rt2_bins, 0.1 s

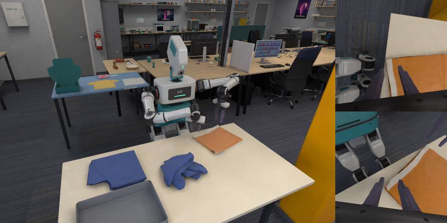R 396 16 845, -40 32 -86, 64 77 -1, 42. L 344 262 844, 0 0 -100, 96 27 0, 42. Base. Camera 1463 -677 1635, -82 35 -46, 39 92 1

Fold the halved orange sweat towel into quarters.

0 128 127 131 127 128 115 172 131 126 133 127 126 136 171 128 128 128
